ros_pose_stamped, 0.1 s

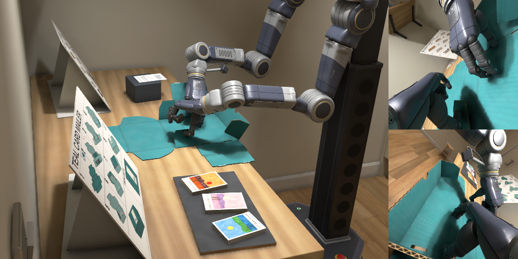R 506 6 857, 15 -1 -99, 15 99 1, 73, tips 14 2 124, 23 90 125, 6 90 125, -10 41 65, -21 40 58. L 604 111 877, 46 -7 -89, -52 79 -33, 35, tips 15 -12 111, 16 -81 112, 6 -43 74, -10 -40 66, -22 -39 59. Base. Camera 970 1481 1544, -27 -86 -43, -96 28 3
right_pose: {position: {x: 0.5063, y: 0.0057, z: 0.8572}, orientation: {x: 0.074, y: 0.994, z: 0.002, w: 0.075}}
right_gripper: {position: 0.0726}
right_thumb: {thumb_x: 0.0137, thumb_y: 0.0022, thumb_z: 0.1241}
right_index: {index_x: 0.0226, index_y: 0.0897, index_z: 0.1247}
right_middle: {middle_x: 0.0058, middle_y: 0.0900, middle_z: 0.1252}
right_ring: {ring_x: -0.0098, ring_y: 0.0406, ring_z: 0.0646}
right_little: {little_x: -0.0209, little_y: 0.0396, little_z: 0.0583}
left_pose: {position: {x: 0.6041, y: 0.1110, z: 0.8771}, orientation: {x: -0.307, y: 0.921, z: -0.110, w: 0.213}}
left_gripper: {position: 0.0354}
left_thumb: {thumb_x: 0.0147, thumb_y: -0.0120, thumb_z: 0.1109}
left_index: {index_x: 0.0155, index_y: -0.0814, index_z: 0.1123}
left_middle: {middle_x: 0.0062, middle_y: -0.0434, middle_z: 0.0742}
left_ring: {ring_x: -0.0099, ring_y: -0.0401, ring_z: 0.0660}
left_little: {little_x: -0.0215, little_y: -0.0391, little_z: 0.0594}
base: {forward: 0.0000, left: 0.0000, turn_left: 0.000}

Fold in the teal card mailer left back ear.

right_pose: {position: {x: 0.5045, y: 0.0034, z: 0.8423}, orientation: {x: 0.073, y: 0.995, z: -0.005, w: 0.069}}
right_gripper: {position: 0.0710}
right_thumb: {thumb_x: 0.0154, thumb_y: 0.0036, thumb_z: 0.1249}
right_index: {index_x: 0.0235, index_y: 0.0896, index_z: 0.1252}
right_middle: {middle_x: 0.0058, middle_y: 0.0902, middle_z: 0.1252}
right_little: {little_x: -0.0213, little_y: 0.0399, little_z: 0.0577}
left_pose: {position: {x: 0.6059, y: 0.0996, z: 0.8612}, orientation: {x: -0.306, y: 0.924, z: -0.101, w: 0.207}}
left_gripper: {position: 0.0351}
left_thumb: {thumb_x: 0.0157, thumb_y: -0.0129, thumb_z: 0.1110}
left_index: {index_x: 0.0156, index_y: -0.0815, index_z: 0.1123}
left_middle: {middle_x: 0.0063, middle_y: -0.0434, middle_z: 0.0743}
left_ring: {ring_x: -0.0099, ring_y: -0.0401, ring_z: 0.0662}
left_little: {little_x: -0.0211, little_y: -0.0393, little_z: 0.0593}
